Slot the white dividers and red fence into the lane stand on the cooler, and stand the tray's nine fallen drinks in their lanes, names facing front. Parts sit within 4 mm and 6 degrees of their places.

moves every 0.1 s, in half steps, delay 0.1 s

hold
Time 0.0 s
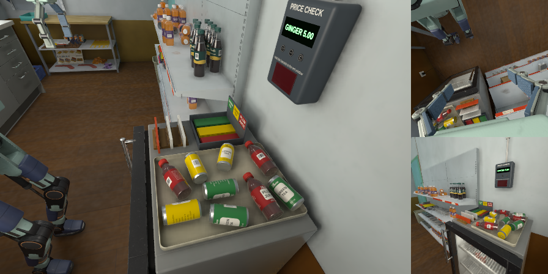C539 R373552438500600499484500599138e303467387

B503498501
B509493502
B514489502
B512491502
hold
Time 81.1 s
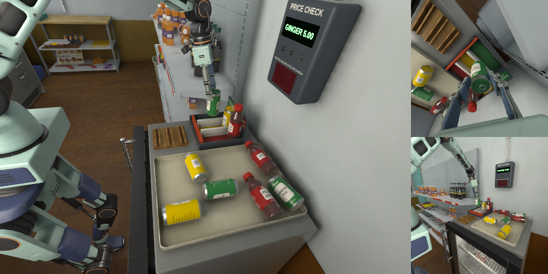C539 R512590433523597494520501598052e429496391

R545518536502496498500e533548523
R533512517
R522506507
R514502503
R508502500
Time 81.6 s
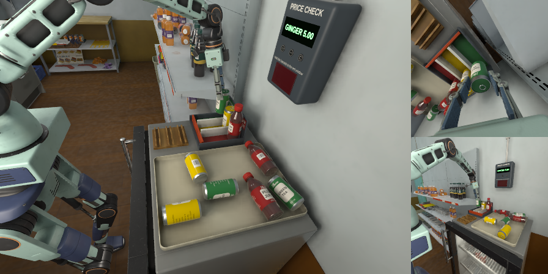C539 R521594440523597495518501598052e435506395

R504500500
hold
R500498500
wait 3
R506508502500498498500
R512520504
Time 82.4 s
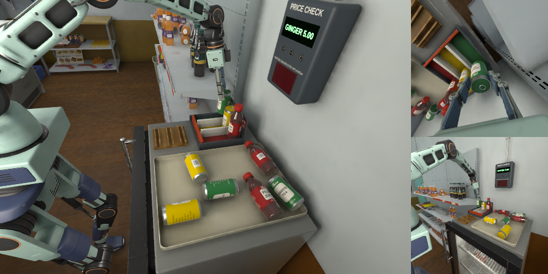C539 R522595441524597495517501598052e436506395

R508528504500498498500
R502530500
R500528500
R500528500
R500522500
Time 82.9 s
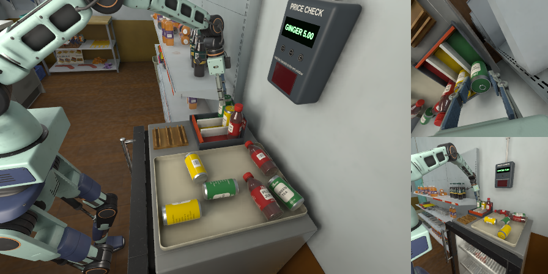C539 R524603441525597495516501599052e438510396

R498512500
R498504500
R500502500
hold
hold
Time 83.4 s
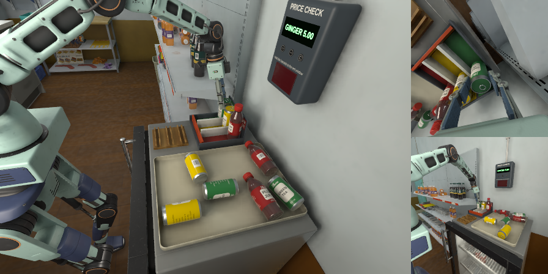C539 R524606441525597495516501599052e438510396

R500502500500500500510
R500502500500500500505
hold
hold
hold
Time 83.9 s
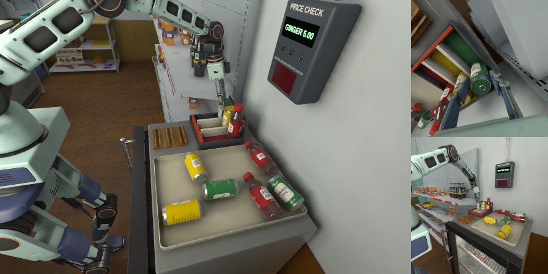C539 R524606441525597495516501599057e438511396

hold
R500486500
R500460500
R500430500
R500406500
R500404498
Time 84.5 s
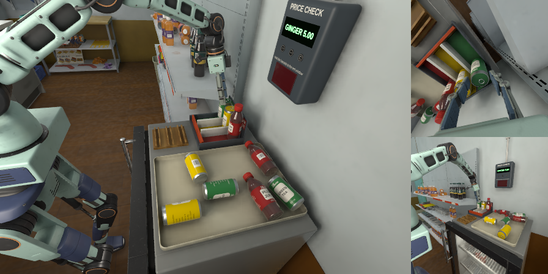C539 R524595441525597495516500599057e436506395

R500414492498496500500
R505438474492488500500
R510464448484474499500
R515486427476464499503
R518496409470456501500
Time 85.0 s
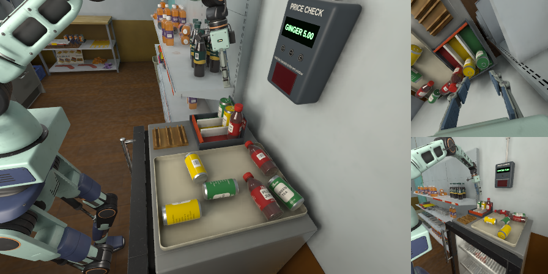C539 R525577433526596491502509600057e434500390

R518504401468450503500
R518510401468452503500
R518514401466452505500
R518518403466452507500
R520520401466452509500
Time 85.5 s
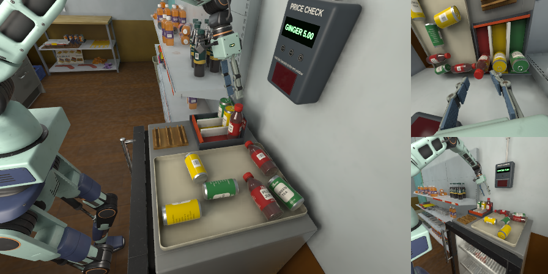C539 R530579406531592476458536583060e433495382

R518522401466454511500
R518522403466454511500
R520524405465456513500
R520528403465456515500
R518532405465458515500
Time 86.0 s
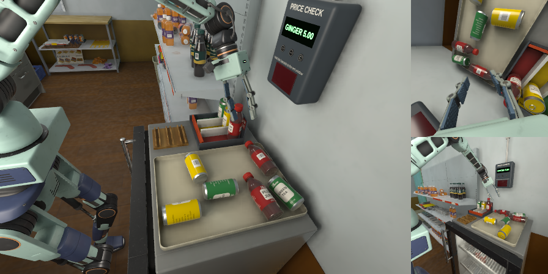C539 R535586379535586461424550542060e435494375

R518532403463458517500
R520534407463460519500e521516477
R521538409465462519500
R522542407465462519500
R519544413465466519500
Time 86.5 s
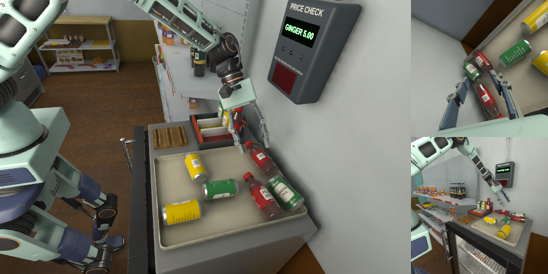C539 R541596352538577448409540492060e441499369

R519546423469470519500
R516548439475476517500
R514542456484482511500
R511532478490490506500
R506524492
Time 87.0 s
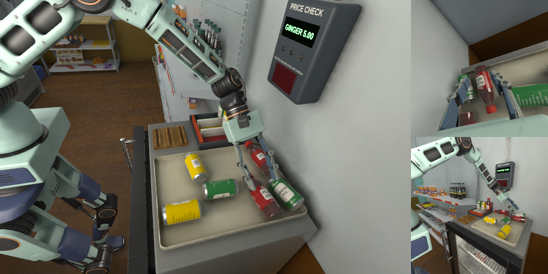C539 R545608335540570441409520463060e448507368

R504516498498500500500
R502508500
hold
hold
hold
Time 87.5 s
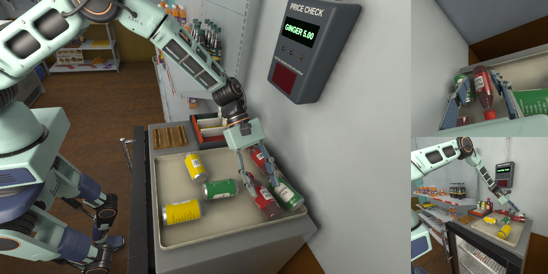C539 R546611335540569440409520463060e449509369

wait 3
R504522500
R508544502
R510552504
R510546504
R506536502
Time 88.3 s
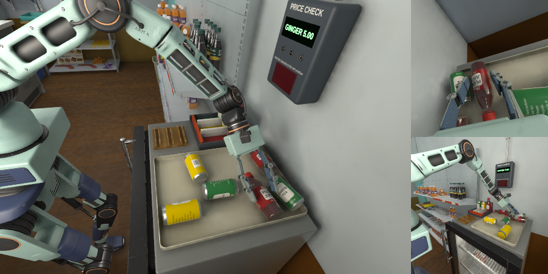C539 R548619335540569439409519463060e453516370

R506522502
R502512502
R500508500500500500485
hold
hold
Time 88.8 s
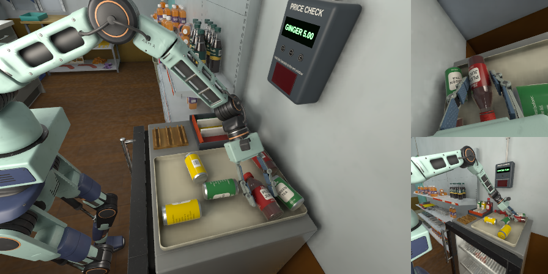C539 R548624336540569439409520463054e454519371

hold
hold
hold
R500496500
R494476502502502498500
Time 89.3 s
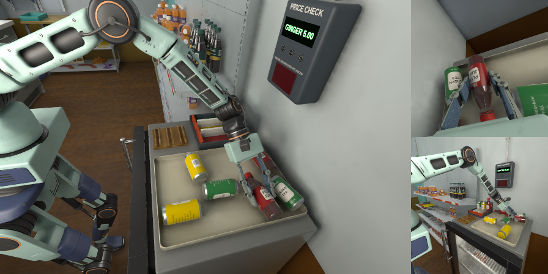C539 R548624336540569440409519463051e454519371

R488454508506506492500
R477444525517516481500
R468448547527528469500
R464456563534536461500
R461460571538542457500
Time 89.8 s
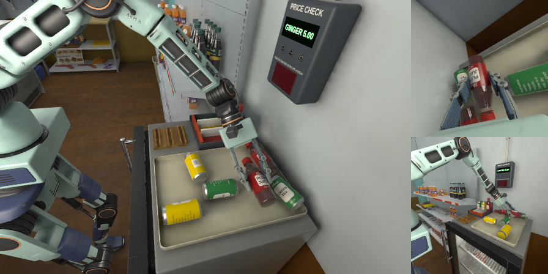C539 R542612345545571445412545486051e445505375

R461464573542546458500
R463468571544544460500
R465472573546544460500
R463474573547546462500
R465476575547546462500e455472526
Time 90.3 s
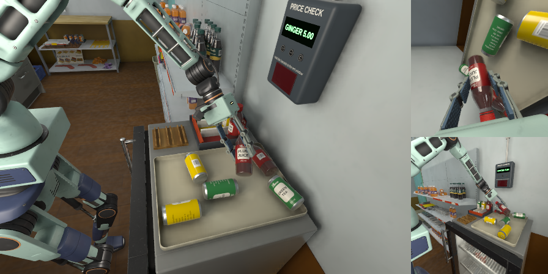C539 R531604365552573455442568544051e431494384

R465478575549546462500e453476528
R465480575549546466500
R467480575551546466500
R467482577553548466500
R467488577555546468500
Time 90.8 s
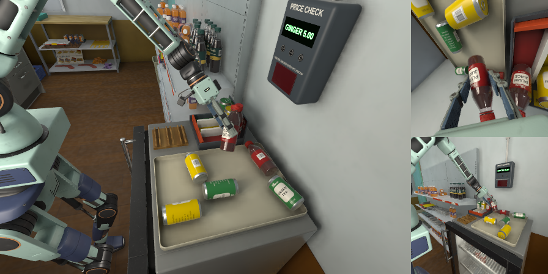C539 R522598386560573466494546589051e417489393

R471492573551544472500
R477494567549540476500
R486500556539530481500
R492506540529522485500
R499510526518514491500
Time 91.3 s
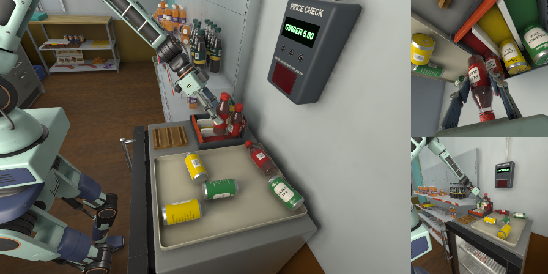C539 R517598402566571475531505595051e408490403

R504510512508506496500
R506508504502502498500
R504506502
hold
hold
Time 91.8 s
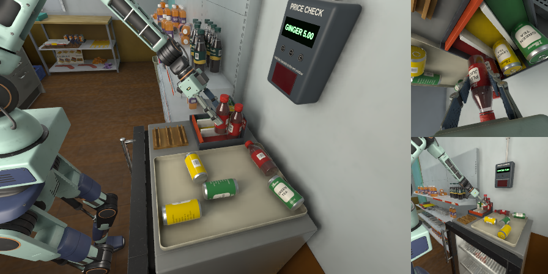C539 R518600404566571475534501594051e408492406

hold
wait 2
R506508500
R512518502
R510526502
R504530502
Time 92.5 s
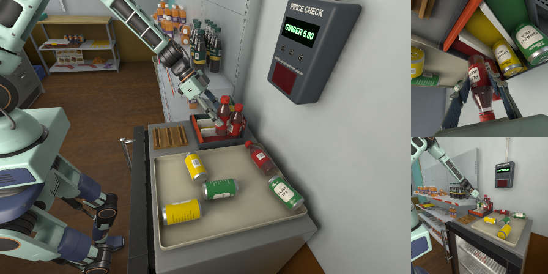C539 R520603405566571475534501594051e410495408

R500530500500500500500
R498526500
R498518500
R498510500
R500506500
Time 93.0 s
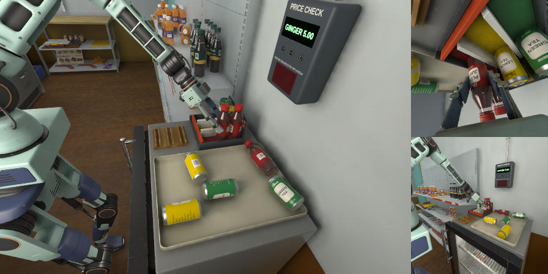C539 R520610405566571475534501594051e411500412

R500504500
hold
hold
R500500500500500500510
R500500500500500500507
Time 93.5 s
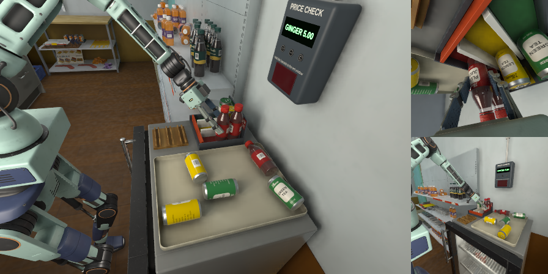C539 R520611405566571475534501594052e412500413

hold
hold
R496496502
R482482507
R463462513
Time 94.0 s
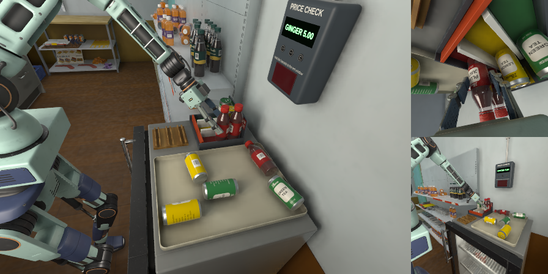C539 R519609405566571475534501594058e410499412

R445440518498500502500
R433424519496496504500
R440422508488488508500
R458428490476478511508
R487444469463466519500
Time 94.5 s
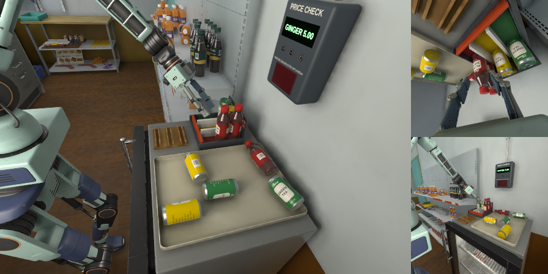C539 R504591408565572475524511596060e398483399

R510462450455458522500
R530478437451452526500
R542490436453452528500
R553500434455452526500
R557508434455452526500
